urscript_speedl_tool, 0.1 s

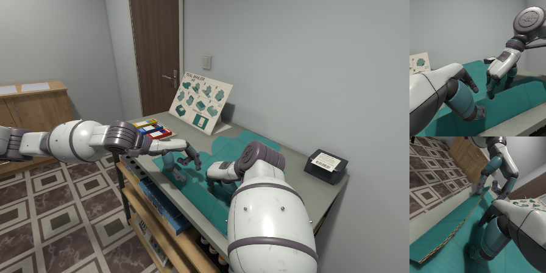R 85 487 487, 14 97 21, -76 -3 65, 38, tips 21 19 153, 20 101 155, 8 54 93. L -30 434 526, 51 86 -10, -74 37 -56, 26, tips 23 -26 153, 22 -91 155, 8 -54 93. Base. Camera 509, 3 48 88, 100 -5 0

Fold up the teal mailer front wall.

speedl(in_tool([0.000, 0.000, 0.000, 0.00, 0.00, 0.00]), a=5) # right
rq_move(141) # right
set_thumb([0.000, 0.000, 0.000]) # right
set_index([0.000, 0.000, 0.000]) # right
set_middle([0.000, 0.000, 0.000]) # right
speedl(in_tool([-0.052, -0.044, 0.096, -0.14, 0.42, 0.13]), a=5) # left
rq_move(233) # left
set_thumb([0.000, 0.000, 0.000]) # left
set_index([0.000, 0.000, 0.000]) # left
set_middle([0.000, 0.000, 0.000]) # left
set_base([0.000, 0.000, 0.00])
